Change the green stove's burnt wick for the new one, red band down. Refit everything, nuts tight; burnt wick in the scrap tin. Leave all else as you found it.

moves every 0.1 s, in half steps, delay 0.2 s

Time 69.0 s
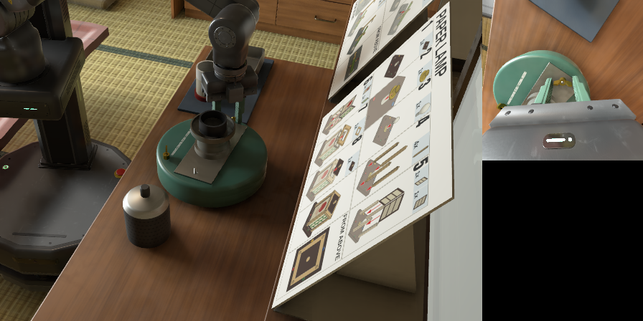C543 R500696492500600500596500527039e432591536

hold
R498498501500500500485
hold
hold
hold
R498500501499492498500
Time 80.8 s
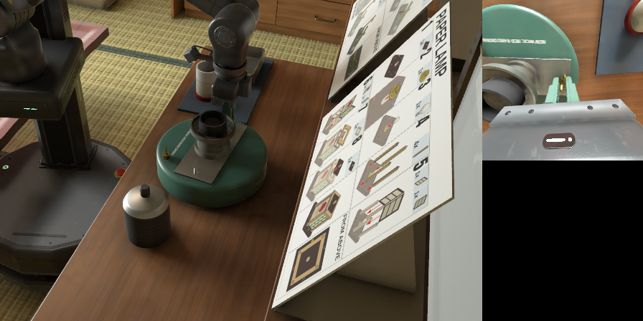C543 R500696492500600500508500600012e432591536

R498500501500390500500
R498500501500388500500
R498500501500388500500
R498500499500388500500
R498500499500388500500
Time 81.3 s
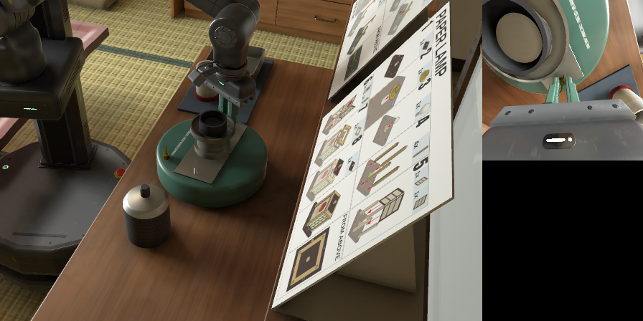C543 R500696492500600501417500556012e432592536

R498500499500388500500
R498500499500396500500
R498498501500436500500
R498496501500476500500
hold
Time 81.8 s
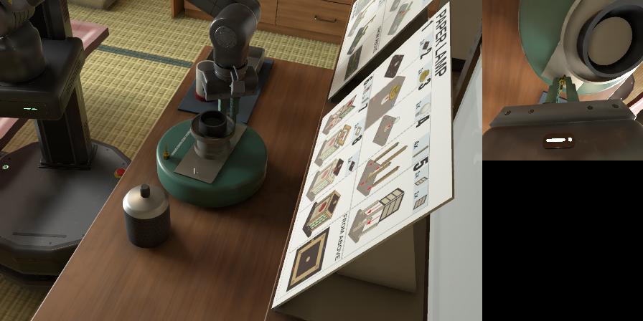C543 R500696492499600501407499462012e433592536

hold
hold
R498486501498502499500
R492474502
R476478511499500498500
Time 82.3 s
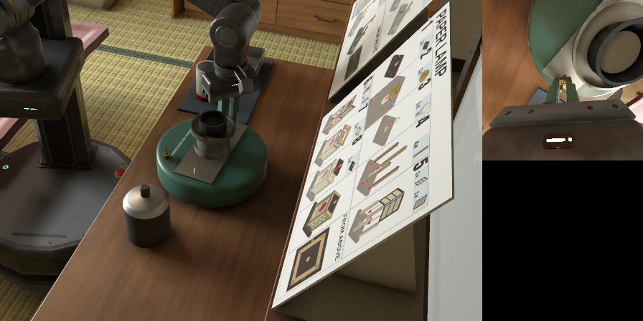C543 R500695492499600500409499459012e432591536

R455492518
R432500518
R420508511
R433516504
R454522500
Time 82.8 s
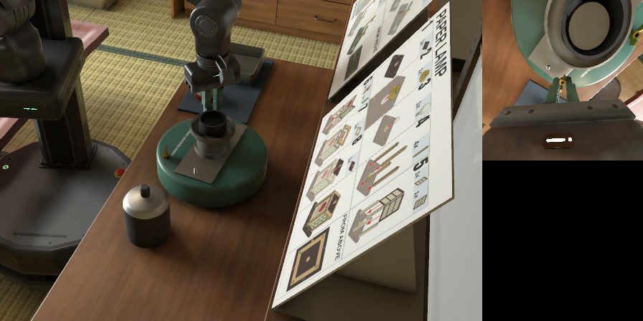C543 R486693495501600500409500459012e423583539

R477522500
R492518500
hold
hold
hold
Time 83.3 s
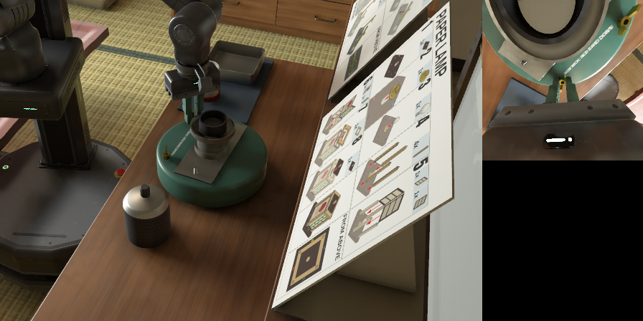C543 R481698495500600500409500459012e421582538

R498500501500500500518
hold
hold
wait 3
R500486500
R500462500
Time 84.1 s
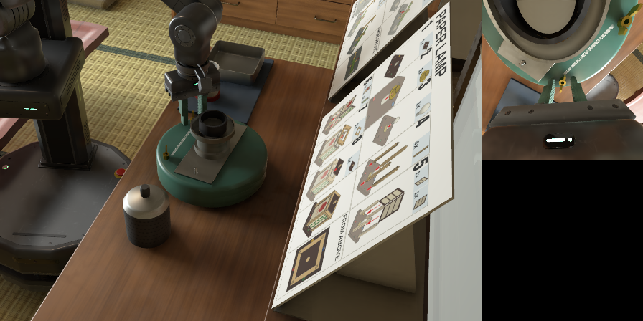C543 R480698495500600500409500459030e422582538

R498446499495500497500
R499446496486498493500
R502448491474498488500
R508446483462498481500
R513448472454498477540
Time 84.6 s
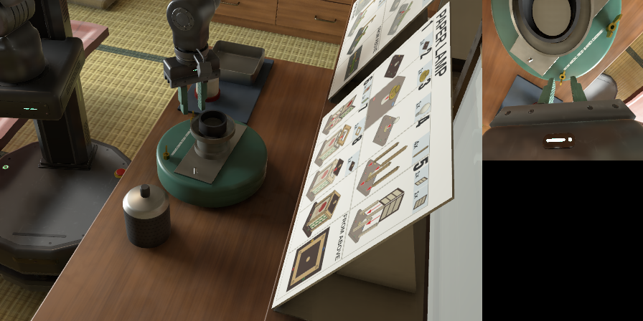C543 R481687494503600493409500458030e414576543

R519456455450496476540
R524466444450496476540
R528472443454496475540
R526478450461496479540
R519486462471498485540
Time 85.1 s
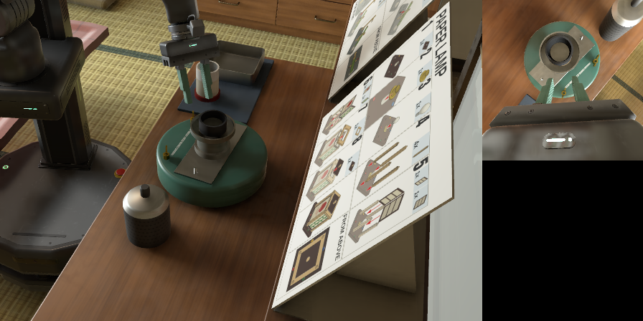C543 R486676483523585452410500456057e408572547

R510494477482498488523
R503498489
R499498496498500499500
hold
hold
